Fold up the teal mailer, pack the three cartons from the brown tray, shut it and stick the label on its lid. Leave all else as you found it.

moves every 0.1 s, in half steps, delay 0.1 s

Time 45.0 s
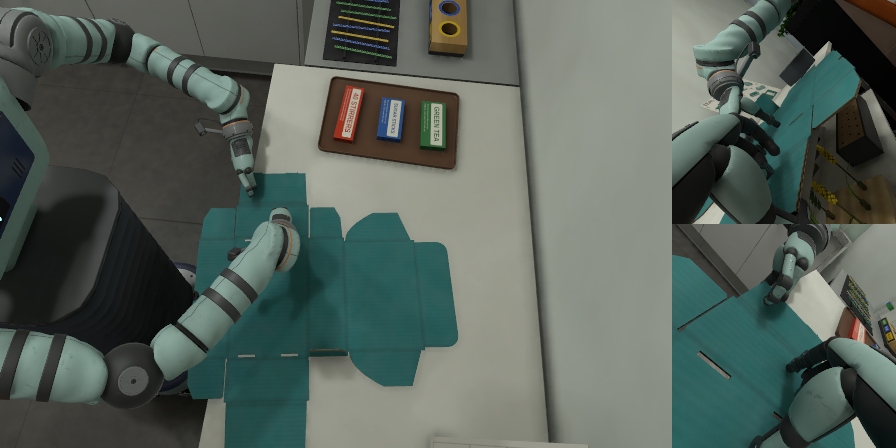C566 R477735348500600501507499600061t512489603i513587604m505537562e430684271 L458736376514590459470544585031t513491591i513431592m505464562e385702450

Ri500503499 L508468489521514505500
Ri500504499 L510468484524518508500
R498508496 L508470480524520508500
L504470473523520506500
Rt500502501i500503499 L500470464522520504500
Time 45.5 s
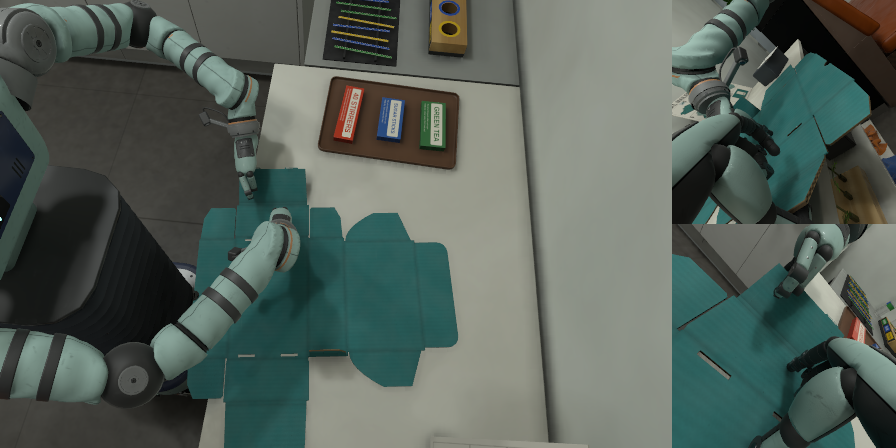C566 R477735348500600500507500600061t513489603i513588604m505537562e430684270 L460728372504597478483523596032t514492591i513431592m505464562e402692452

L499474458520514503500t498498500
Ri500504499 L500480455517504503500
L501488470t499498499
Lt499498499
L498496496500502500500
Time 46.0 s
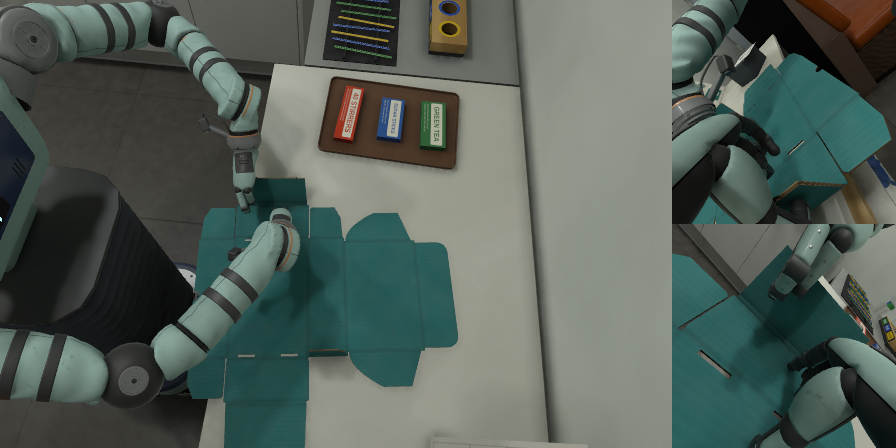C566 R477735348500600500507500600061t513489603i513589604m505537562e430684271 L460725365501599489488511599031t513491591i513431592m505464562e412688448

hold
L501498497500500500500
L501494497t500501501i500498502
Ri501502499 L503476496t500505504i500496504
Rt501502501 L506454499t500505504i500496504
